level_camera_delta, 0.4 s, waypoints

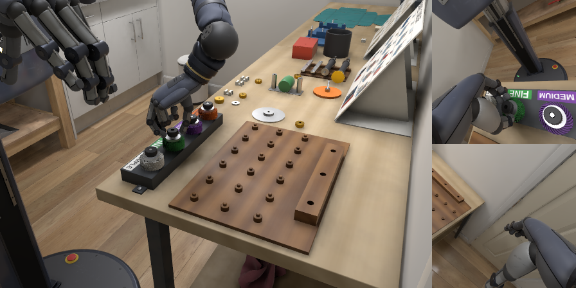R -169 140 369, 0 100 0, 96 0 -27, 96, tips 15 -12 123, 21 106 124, 4 106 125, -13 107 122, -28 104 102. L -99 394 724, 0 100 1, 99 0 16, 28, tips 15 -25 124, 25 -68 126, 5 -68 126, -10 -42 58, -22 -41 52. Base. Camera 472, 0 51 86, 100 1 0

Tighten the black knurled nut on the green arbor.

R500500500500500500500 L501500500500403499501t500500500i499500500m501500500r500500505l501502507 B500500500
